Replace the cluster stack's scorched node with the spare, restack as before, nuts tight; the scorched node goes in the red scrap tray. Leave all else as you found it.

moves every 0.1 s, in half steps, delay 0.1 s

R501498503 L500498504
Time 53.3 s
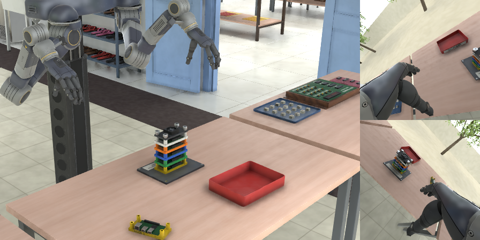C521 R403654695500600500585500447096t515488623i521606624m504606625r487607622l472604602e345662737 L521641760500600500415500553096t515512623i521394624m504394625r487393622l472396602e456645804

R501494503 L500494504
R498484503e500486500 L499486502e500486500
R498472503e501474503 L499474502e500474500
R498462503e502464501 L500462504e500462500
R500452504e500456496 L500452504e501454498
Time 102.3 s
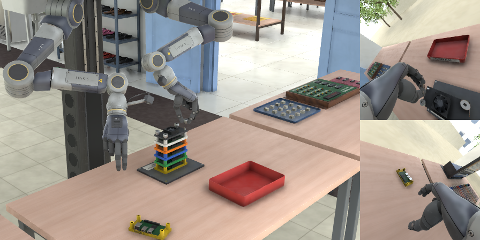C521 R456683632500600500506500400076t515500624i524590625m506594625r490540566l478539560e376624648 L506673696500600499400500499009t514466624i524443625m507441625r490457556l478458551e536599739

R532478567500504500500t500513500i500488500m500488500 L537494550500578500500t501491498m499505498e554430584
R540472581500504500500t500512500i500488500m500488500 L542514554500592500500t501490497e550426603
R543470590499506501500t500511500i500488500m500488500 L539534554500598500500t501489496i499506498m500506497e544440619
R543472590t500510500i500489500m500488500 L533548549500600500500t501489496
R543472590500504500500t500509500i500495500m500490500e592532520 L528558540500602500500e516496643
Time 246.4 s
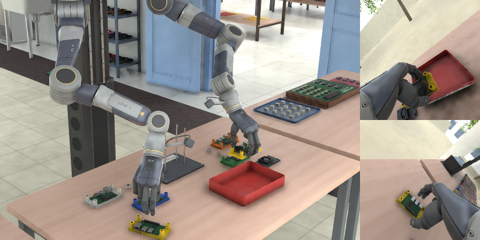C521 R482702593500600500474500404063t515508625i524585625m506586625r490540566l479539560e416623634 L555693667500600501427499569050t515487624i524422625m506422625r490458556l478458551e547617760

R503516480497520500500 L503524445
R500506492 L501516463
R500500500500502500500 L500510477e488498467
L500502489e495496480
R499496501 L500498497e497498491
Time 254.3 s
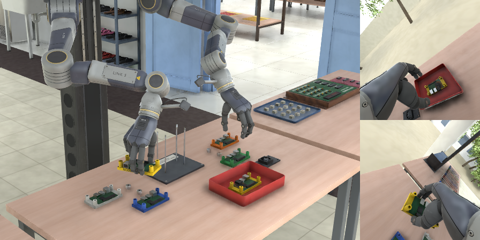C521 R475671596500600500458500409050t515513624i524578625m506578625r490543556l478542551e410611636 L546670661500600500427500569063t515492625i524414625m506414625r490460566l479461559e541606757

R489490532500476500500 L501522535
R485486551500460500500 L502538554
R485484562500448500500e438496499 L504550568
R487484568500442500500e434490500 L508560575
R486484569500438500500e431488503 L510564577
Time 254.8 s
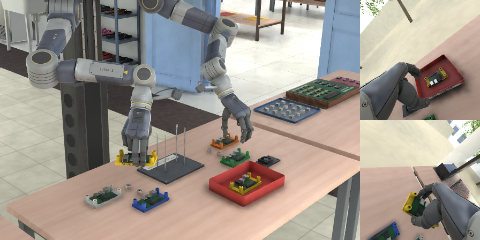C521 R473669605500600500485500401050t515513624i524578625m506578625r490543556l478542551e398611636 L547679671500600500427500569063t515492625i524414625m506414625r490460566l479461559e542611766

R486486569500438500500e431486506 L510566577e494528564
R484484570500438500500e435482507 L508564578e490524562
R484484570501440501500e439476509 L507562577
R484486568501442501500e445474509 L507560574
R486486558501448499500e453472509 L507552562
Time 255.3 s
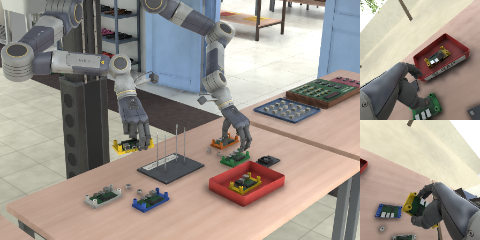C521 R469665624500600500543500410050t515513624i524578625m506578625r490543556l478542551e380607638 L550697692500600500427500569063t515492625i524414625m506414625r490460566l479461559e540619785

R489490546501458499500 L506542552
R492492532500470500500 L505530537
R494494522501480501500 L502520526
R497496511 L501508513
R498498504
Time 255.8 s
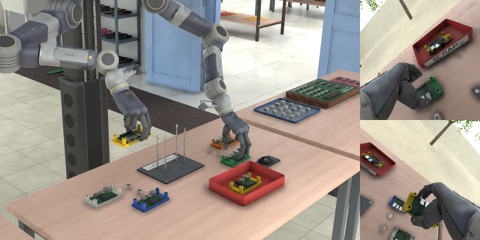C521 R467663635500600500572500430050t515513624i524578625m506578625r490543556l478542551e370601640 L551707704500600500427500569063t515492625i524414625m506414625r490460566l479461559e536623795

Rt503528494
hold
R498502504
R495516513
R490532524499498499500
R484554538e491540520
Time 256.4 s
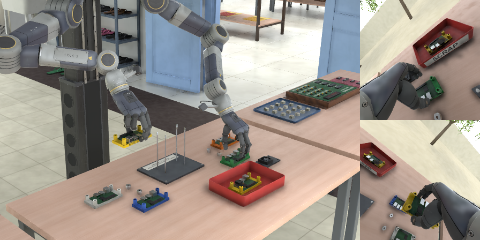C521 R467664637499600500572501431050t515513624i524578625m506578625r490543556l478542551e370602640 L552708705500600500427500569063t515492625i524414625m506414625r490460566l479461559e536623795

R479572550e491550525
R480578555500490500500e488544525 L496498504500498500500
R483570552500478500500e485524519 L494496506
R488546539500458500500e489480497
R492522524500442500500e506434469
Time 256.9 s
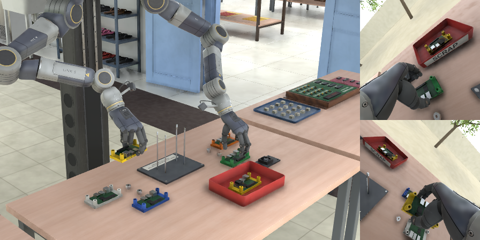C521 R463681648500600500576500435050t515513624i524578625m506578625r490543556l478542551e366613646 L551707705500600500427500568063t515492625i524414625m506414625r490460566l479461559e535623796

R497508514500434500500e527402450 L499500501
R501502510500434500500t501528495m500487496e554388443
R503498509500434500500
R503494509500436500500
R503492506501452499500
